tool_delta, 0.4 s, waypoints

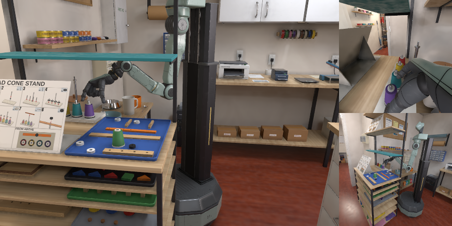R -410 353 1334, -14 81 -57, -98 -3 20, 71, tips 19 -6 148, 20 116 150, 8 53 89, -13 49 80. Base. Camera 1327, 0 31 95, 100 0 0

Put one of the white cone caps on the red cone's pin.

R444444519501468500482t500511500i500483496m500500500r500500500 B500500500
